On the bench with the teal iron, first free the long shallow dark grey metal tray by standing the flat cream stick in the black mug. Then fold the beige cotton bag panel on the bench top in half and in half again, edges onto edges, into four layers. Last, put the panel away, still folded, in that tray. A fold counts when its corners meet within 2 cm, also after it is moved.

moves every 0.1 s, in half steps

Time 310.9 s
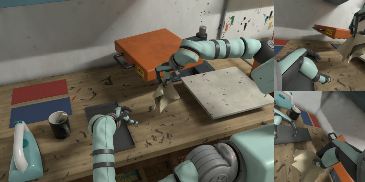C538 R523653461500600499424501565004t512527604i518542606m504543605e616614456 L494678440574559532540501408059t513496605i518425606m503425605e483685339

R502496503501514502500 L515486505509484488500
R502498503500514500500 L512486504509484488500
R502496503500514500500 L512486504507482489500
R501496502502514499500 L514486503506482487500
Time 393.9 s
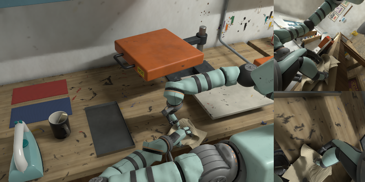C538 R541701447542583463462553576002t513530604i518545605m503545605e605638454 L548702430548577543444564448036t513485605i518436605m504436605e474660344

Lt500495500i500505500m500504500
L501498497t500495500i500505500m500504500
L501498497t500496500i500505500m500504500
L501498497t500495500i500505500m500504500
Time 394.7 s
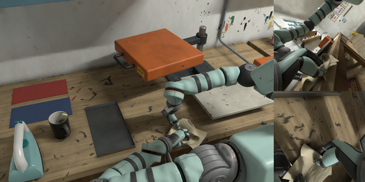C538 R541701446542583463462553576002t513530604i518545605m503545605e605638454 L547702429548577543444564448015t513474604i518448605m504446605e474660343

Lt500495500i500505500m500504500
L501496497i500505500m500504500
Lt499495500i500505500m500504500
L501498497t499495500i500506500m500504500
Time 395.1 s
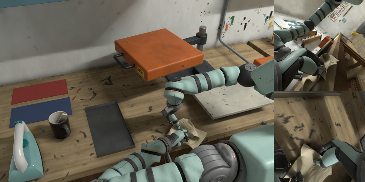C538 R541701447542583463462553576002t513530604i518545605m503545605e605638454 L547702429548577543444564448004t513469605i518454606m504451605e474660343

L501498497t500495500i500506500m500504501
Lt500494499i500507498m500505500
Lt500493500m500505500
Lt500496499i500503499m500506499
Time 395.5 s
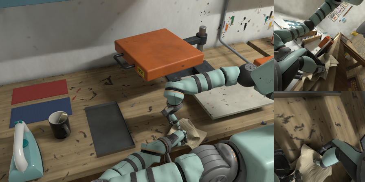C538 R541701447542583463462553576002t513530604i518545605m503545605e605638454 L547702429548577543444564448000t512469606i518459605m504455606e474660342

Lt501497499m500506500
Lm500507499
Lt501490498i499504499m500502499
Lt502485496i499506497m500501497
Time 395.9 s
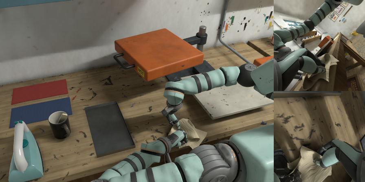C538 R541701447542583463462553576002t513530604i518545605m503545605e605638454 L547703429548577543444564448000t512470606i518459605m504459606e474660342

Li499507497
Lm500503498
hold
hold
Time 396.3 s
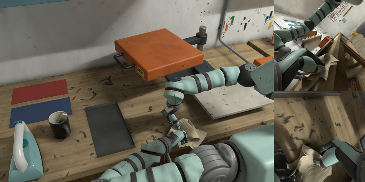C538 R541701447542583463462553576002t513530604i518545605m503545605e605638454 L547703429548577543444564448000t512467606i519458605m503456606e474660342

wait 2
L501496497
L497494495
L491490494
L489488493
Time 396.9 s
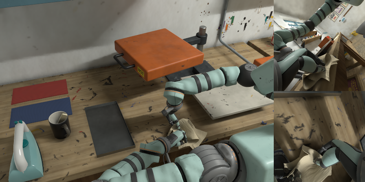C538 R541701447542583463462553576002t513530604i518545605m503545605e605638454 L545702428548577543444564448000t512467606i519458605m503456606e474658341

L489490493
L489490493
L489490493
L492492495
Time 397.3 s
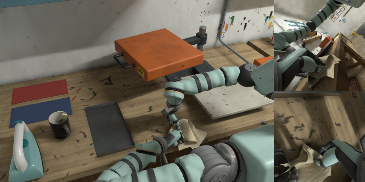C538 R541701446542583463462553576002t513530604i518545605m503545605e605638454 L543700427548577543444564448000t512467606i519458605m503456606e474655338

hold
hold
hold
Rt500505498i500498499m500499499
Rt500499500i500504500m500505500
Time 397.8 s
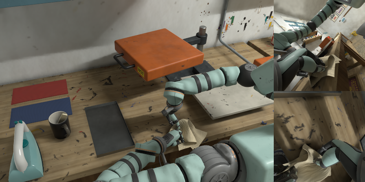C538 R541701446542583463462553576003t513530603i518545605m503545605e605638454 L542700427548577543444564448000t512467606i519458605m503456606e474655338

Rt500493501i500510501m500510501
Rt500491501i500512501m500511501
Rt500492501
hold
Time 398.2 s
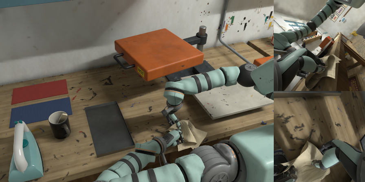C538 R541701447542583463462553576022t513522605i518557606m503557606e605638454 L542700427548577543444564448000t512467606i519458605m503457606e474655338

hold
hold
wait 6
Re497512499
Re499526503
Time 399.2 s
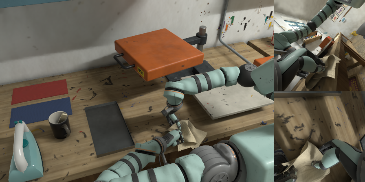C538 R541701446542583463462553576024t513521605i518558606m503557606e605639454 L542700427548577543444564448000t512467606i519458605m503457606e474655338

Re499536503
R500496500e497534499
R494492506
R486488511
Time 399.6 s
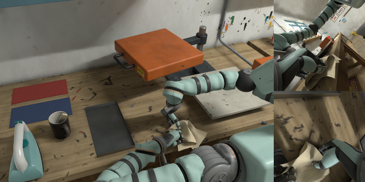C538 R540700447542583463462553576024t513521605i518558606m503557606e605645454 L542700427548577543444564448000t512467606i519458605m503457606e474655338

R482478516
R481470519
R483454518501500502500
R493442516503498505500
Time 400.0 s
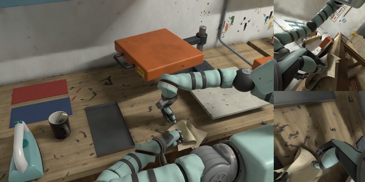C538 R535694452542583463462553576024t513521605i518558606m503557606e601640450 L542700427548577543444564448000t512467606i519458605m503457606e474655338

R517446508508494514500
R543454502512490523500
R557464498512490528500
R562470495512490528500e584484557
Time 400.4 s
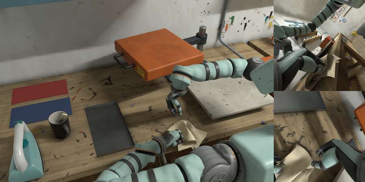C538 R542684453530591473450540577024t513521605i518558606m503557606e615635461 L542700427548577543444564448000t512467606i519458605m503457606e474655338

R562478490513488525500
R561484488513488525500
R561502484514486522500
R562518479514486519500
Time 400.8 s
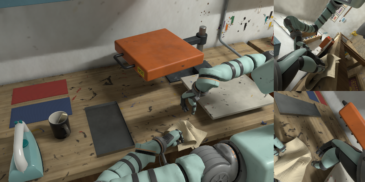C538 R554682451514598486436520574024t513521605i518558606m503557606e632634470 L542700427548577543444564448000t512467606i519458605m503457606e475655338

R560532475513486518500
R558542472515486517500
R547540474513488513500
R536530478510490508500e522504505
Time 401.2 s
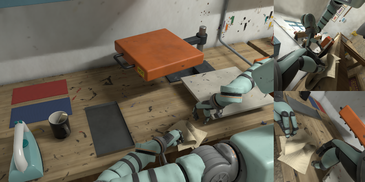C538 R565690446503600497428504569024t513521605i518558606m503557606e643639474 L542700427548577543444564448000t512467606i519458605m503457606e474655338

R520514487505494504500e510494501
R506502494
hold
hold
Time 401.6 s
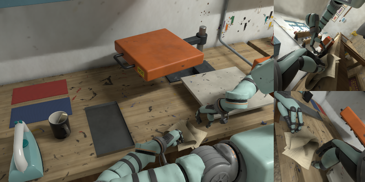C538 R568693444500600500425500567024t513521605i518558606m503557606e644638474 L542700427548577543444564448000t512467606i519458605m503457606e474655338

hold
R501510497500506500500e489494497 L505504497
R495524496500512500500e475488494 L507512496
R492528495500516500500e467488492 L506514494
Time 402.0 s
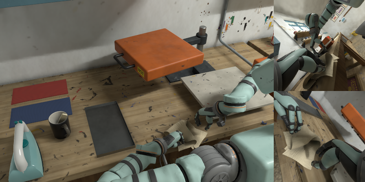C538 R567697444500600500430500571024t513521605i518558606m503557606e642637473 L543702426548577543444564448000t512467606i519458605m503457606e475656338

R492528495500516500500e466490490 L506514494
R495524496500510500500e474494492 L509512495
R499520498500506500500e482498494 L509510495
R502516499e492500498 L505506497
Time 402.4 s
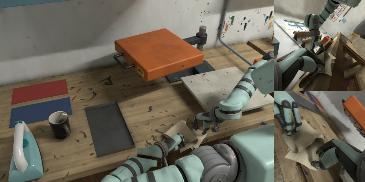C538 R566702443500600500435501576024t513521605i518558606m503557606e636635472 L544705426548576543444564448000t512466605i519458606m503457606e475659338

R502512499e493500497
R502506499e497500499
hold
hold
L503502501
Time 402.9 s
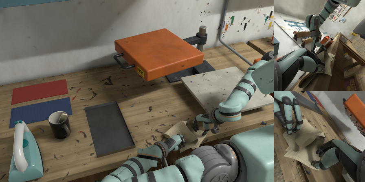C538 R566704443500600499435501576024t513521605i518558605m503557606e635635471 L544705425548576543444564448000t512466605i519458606m503456606e475659338

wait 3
R503500501
R501500502
Rt499500500
hold
hold
L502500503t501491498i498506498m500501499
L502498503t501502499i499495500m500493500
L505496504t501515499i500483501m500486500
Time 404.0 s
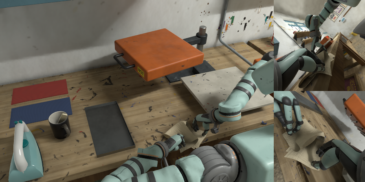C538 R566704443500600499435501576025t513521605i518558605m503557606e635635471 L544705426548576543444564448000t512466606i519457606m503456605e475660338

Rt499501499 L505496504t501519499i500480500m500483500
L507494503t501518499i499482498m500483500
L506492501t500512499i499491498
L506492501t500505500m500496500
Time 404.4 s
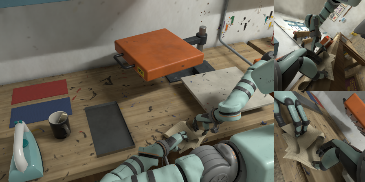C538 R566704444500600499435501576024t512521604i518557605m503557606e635635471 L545704427548577543444564448036t513485604i518437605m503436605e475660339

L506494501t500501500
Rm501501499 L506494501t500499500m500501500
L506494501m500501500
Rt500500501 L506494501
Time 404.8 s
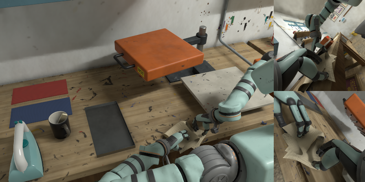C538 R566704444500600500435501576024t512521604i518557605m504558605e635635471 L545704427548577543444564448037t513486604i518436605m503436605e474659340

L506494501
Rt501502500i500497499 L502504499
Rt501507499i500494499m499497500 L499516494
Ri500494499 L493516485503500498500
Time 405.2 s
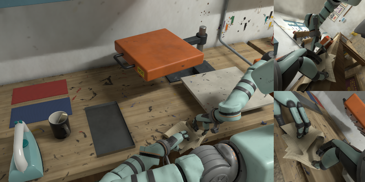C538 R566704444500600499435501576023t512522604i518556605m504558605e635635471 L546704427548577543444564448037t513485604i518436605m503436605e475661340

Rt501504499i500497500 L486512478506500494500e517528459
Rt500501500 L483508473507500493500
L482508471509500492500
Rt500499500 L489510478509500492500
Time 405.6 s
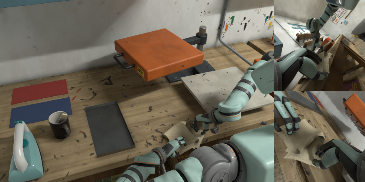C538 R566704444500600499435501576015t513526604i518552605m503555605e635635471 L542708422552571547447570452037t513485604i518436605m503436605e479666330

L494512487508500490500
Rt500498500 L498512492506500491500
L499512494507500493500
Rt500498501
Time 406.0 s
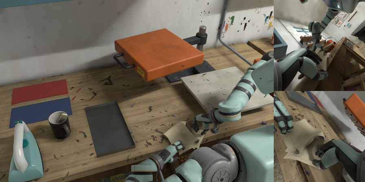C538 R566704444500600499435501576016t513525603i518552605m503555605e635635471 L540711420556565552452576457037t513485604i518436605m503436605e483672325

hold
hold
Ri500501500
hold
L502498499
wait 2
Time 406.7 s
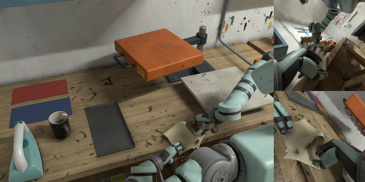C538 R566704444500600499435501576016t513525604i518553605m503555605e635635471 L540711420556564552452577457037t513485604i518436605m503436605e483673325

L497492507t500503500i500497500m500497500
L493486511t500507500i500493500m500493500
L494484513
L498486515
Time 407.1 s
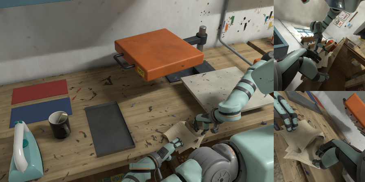C538 R566704444500600499435501576016t513525604i518553605m503555605e635635471 L539709423556564552452577457048t513491604i518430605m503430605e482672327

L502490515
L507492515
L513494513
L513494511
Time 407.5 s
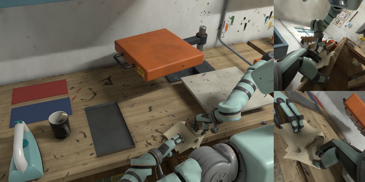C538 R566704444500600499435501576016t513525604i518553605m503555605e635635471 L540708426556564552452577457050t513492604i518430605m503429605e481673330

L514494508
L516494507
L512490504
L508488502
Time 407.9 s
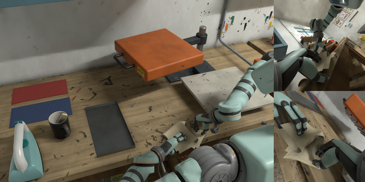C538 R566704444500600499435501576016t513525604i518553605m503555605e635635471 L543707428556564552452577457050t513492604i518430605m503429605e480674332

L507486500
L506484499
L503482498
L503484498
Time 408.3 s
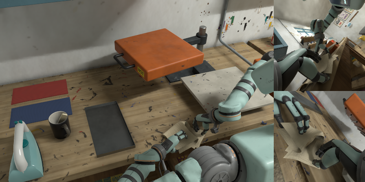C538 R566704444500600499435501576016t513525604i518553605m503555605e635635471 L543704428556564552452577457050t513492604i518430605m503429605e480672333

L503490498
L502494499
hold
hold
L507502500
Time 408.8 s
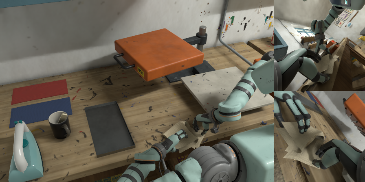C538 R566704444500600499435501576016t513525604i518553605m503555605e635635471 L543703428556564552452577457050t513492604i518430605m503429605e479672333

L513504502
L514500503
L514494503
L510488501
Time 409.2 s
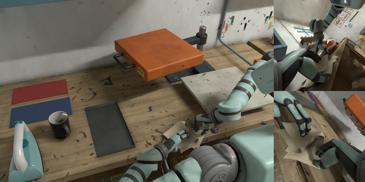C538 R566704444500600499435501576016t513525604i518553605m503555605e635635471 L545704428556564552452577457050t513492604i518430605m503429605e480673334

L507484500
L504482500
L503484501
L502490499
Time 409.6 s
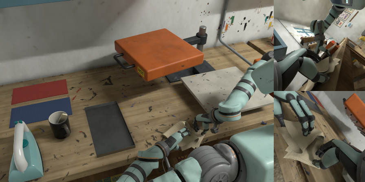C538 R566704444500600499435501576016t513525604i518553605m503555605e635635471 L546701429556564552452577457050t513492604i518430605m503429605e479672335

hold
hold
Lt500496500i500503500m500503500
L501498497t500490500i500509500m500508500
L498500497t500487500i500512500m500512500
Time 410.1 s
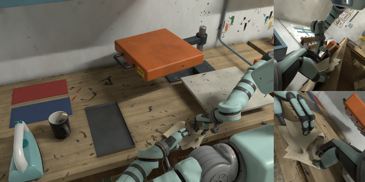C538 R566704444500600499435501576016t513525604i518553605m503555605e635635471 L546701428556564552452577457044t513489604i518433605m503432605e479672334

L498500497t500488500i500512500m500512500
L500500496t500490500i500511500m500512500
L500502496t500501500i500501500m500501500
L500502496t500496499i500503499m500502499
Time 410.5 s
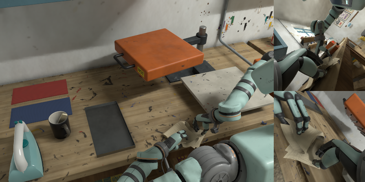C538 R566704444500600499435501576016t513525604i518553605m503555605e635635471 L545702428556564552452577457019t513477604i518445605m503445605e479672333

L501502497t500498500i500503500m500503500
L499502498
L498502497t500497500
L500502496m500501500
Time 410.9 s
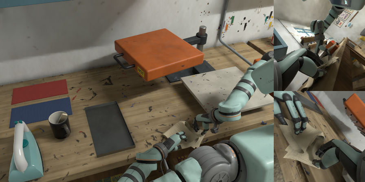C538 R566704444500600499435501576016t513525604i518553605m503555605e635635471 L545703428556564552452577457015t513476604i518448605m503448605e479672333

L500502496t500493499i500504499m500502499
L500502496t500501500i500501500m500501500
L500500496t500497499i500502499m500502499
Lt500501501i500498501m500499501
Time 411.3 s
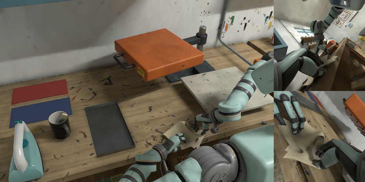C538 R566704444500600499435501576016t513525604i518553605m503555605e635635471 L544704427557564552453577457010t513473604i518450605m503449605e480672332

L502498499
hold
hold
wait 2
L502498499t500496500i500504500m500504500
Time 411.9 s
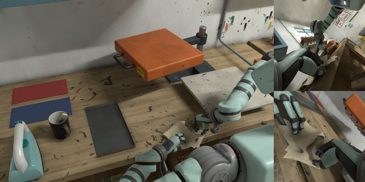C538 R566704444500600499435501576016t513525604i518553605m503555605e635635471 L544704427556564552452577457012t513473605i518448606m503448606e480672332

Lt500494500i500507500m500506500
L501498497t500494500m500506500
L501500497t500494499i500507499m500506499
L501500497t500494499i500508498m500507499
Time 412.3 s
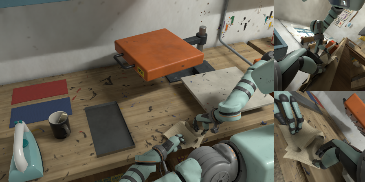C538 R566704444500600499435501576016t513525604i518553605m503555605e635635471 L544704427556564552452577457003t513469605i518453606m503454606e480672332

L501500497t500493499m500507499
Lt500495498i499504498m501503498
L499500498t501489497i499507498m501506497
Lt501487496i499509497m501507496
